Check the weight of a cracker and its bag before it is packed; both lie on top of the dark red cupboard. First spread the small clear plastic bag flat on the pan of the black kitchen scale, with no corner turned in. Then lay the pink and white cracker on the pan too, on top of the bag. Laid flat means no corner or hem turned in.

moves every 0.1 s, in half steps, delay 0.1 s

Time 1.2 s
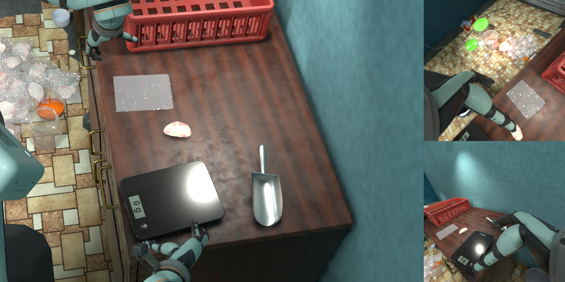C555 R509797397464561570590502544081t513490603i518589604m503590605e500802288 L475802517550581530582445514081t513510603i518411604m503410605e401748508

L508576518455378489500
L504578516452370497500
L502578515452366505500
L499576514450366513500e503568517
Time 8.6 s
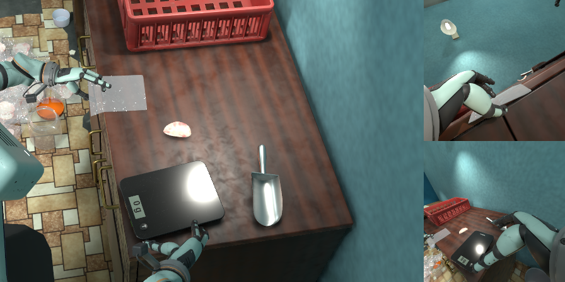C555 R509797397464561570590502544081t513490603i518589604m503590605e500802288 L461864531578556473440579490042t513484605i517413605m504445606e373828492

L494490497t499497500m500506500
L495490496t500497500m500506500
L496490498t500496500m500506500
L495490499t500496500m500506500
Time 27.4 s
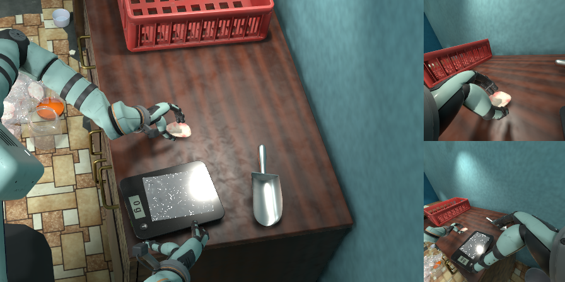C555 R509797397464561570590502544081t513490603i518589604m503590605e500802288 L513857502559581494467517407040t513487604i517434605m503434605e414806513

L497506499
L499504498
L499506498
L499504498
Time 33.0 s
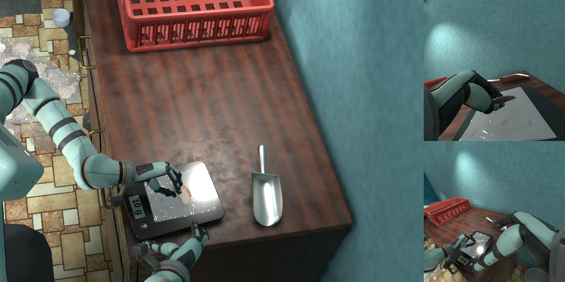C555 R509797397464561570590502544081t513490603i518589604m503590605e500802288 L514854456568570480432551448001t513472604i518459605m504457605e418822506

hold
hold
L498496501
L499496503
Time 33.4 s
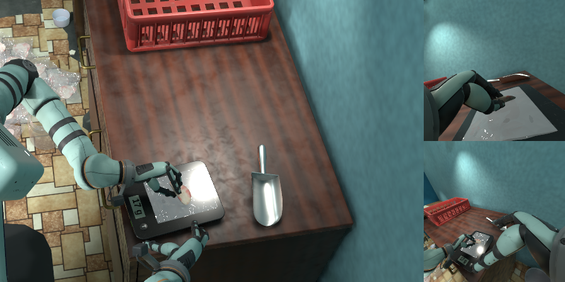C555 R509797397464561570590502544081t513490603i518589604m503590605e500802288 L514854456568570480432551448002t513473604i518460605m503457605e418822506

hold
hold
hold
L500494500t501497499i499503499
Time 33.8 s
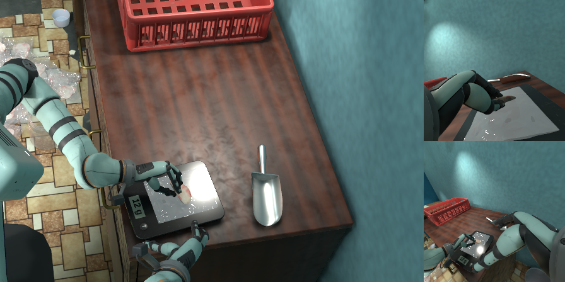C555 R509797397464561570590502544081t513490603i518589604m503590605e500802288 L514854456568570480432551448002t513473604i518460605m503457605e418822506

L500492500t500500501i500499500m500501500
L499492498t500501500m500499500
L497492499t500501500i500498501m500497500
L496492498t500501499i500497501m500496500
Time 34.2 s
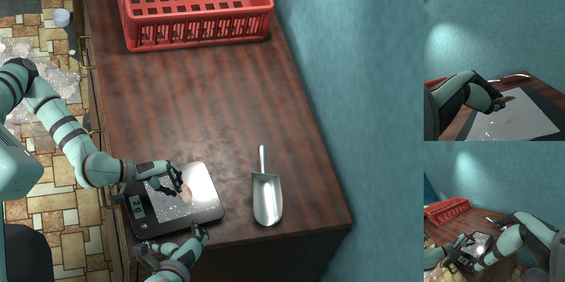C555 R509797397464561570590502544081t513490603i518589604m503590605e500802288 L514853456568570480432551448003t513475605i518460605m503458605e418821506

L494494494t500502499i500495501m500496500
L492496493t500508499i500486500m500489500
L493494495t500513500i500479500m500486500
L493488495t500517501i500477500m500483500
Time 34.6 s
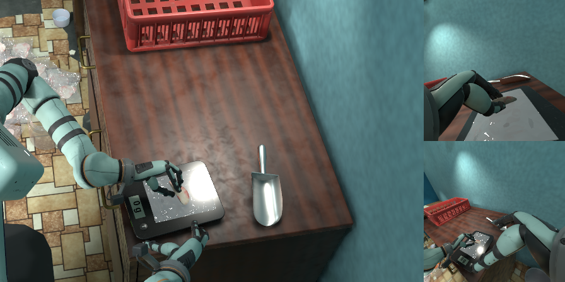C555 R509797397464561570590502544081t513490603i518589604m503590605e500802288 L513852455568570480432551448011t513477604i518457606m503452605e418821506

L492482493t500518500i500477499m500483500
L493472495t500514500i500484500m500484500e506488506
L495462499t500507500e508480509
L494444510t500501500e504464519
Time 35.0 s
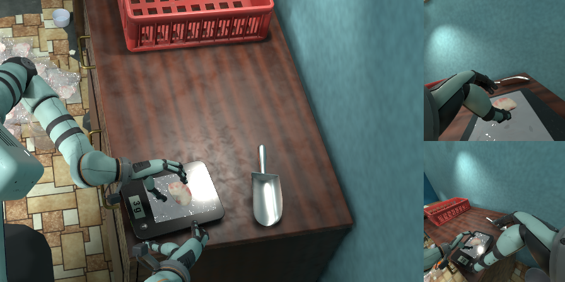C555 R509797397464561570590502544081t513490603i518589604m503590605e500802288 L512849455568570480432551448054t513497604i518430605m503431605e418820507

L493428527t500497500e495444528
L489422550e481416536
L486424568e466390538
L485432582e455376530
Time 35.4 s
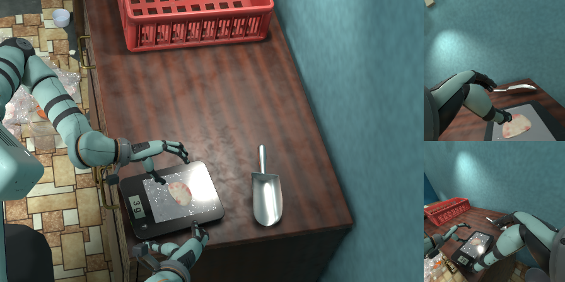C555 R509797397464561570590502544081t513490603i518589604m503590605e500802288 L511835461568571480432551448059t513497604i518426606m503426605e416807513

L485444587e453376518
L487460574e462398506
L491474556e474424499
L494486529e487462498
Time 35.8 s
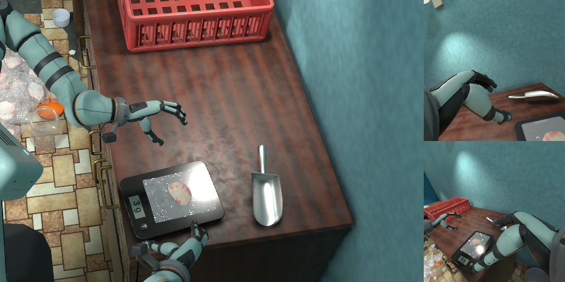C555 R509797397464561570590502544081t513490603i518589604m503590605e500802288 L508824479568570480432551448058t513496604i518426606m503426605e406781517

L498494508e500488500
Le501502502
L497496499
hold
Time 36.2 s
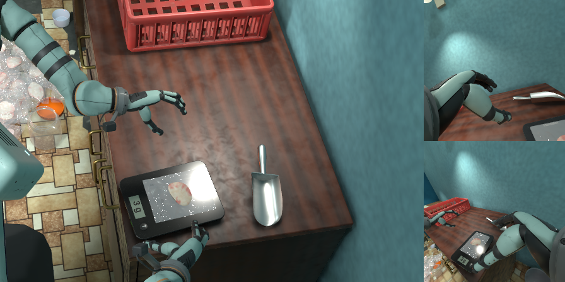C555 R509797397464561570590502544081t513490603i518589604m503590605e500802288 L508822483568570480432551448058t513496604i518426606m503426605e405775517

hold
hold
hold
hold
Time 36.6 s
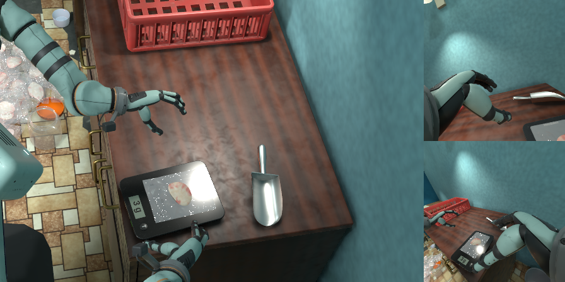C555 R509797397464561570590502544081t513490603i518589604m503590605e499802288 L508822483568570480432551448058t513496604i518426606m503426605e405775517

hold
hold
hold
hold
